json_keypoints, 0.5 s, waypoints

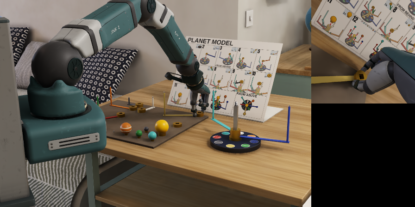R 657 402 842, -5 10 -99, 92 40 0, 12, tips 18 31 124, 15 74 125, 6 43 69. Base. Camera -169 -1032 1372, 40 87 -29, 91 -42 -3
{"arm": {"points": [663.1, 389.7, 961.5, 642.5, 395.4, 842.3, 672.0, 408.4, 842.2], "thumb": [18.4, 31.4, 124.4], "index": [15.0, 73.8, 125.1], "middle": [6.5, 43.4, 68.6]}, "base": [0.0, 0.0, 0.000]}

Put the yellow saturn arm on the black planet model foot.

{"arm": {"points": [631.2, 422.3, 956.9, 649.2, 396.4, 840.7, 661.4, 412.3, 840.8], "thumb": [15.4, 34.0, 123.8], "index": [15.1, 70.2, 125.4], "middle": [6.4, 43.4, 68.7]}}
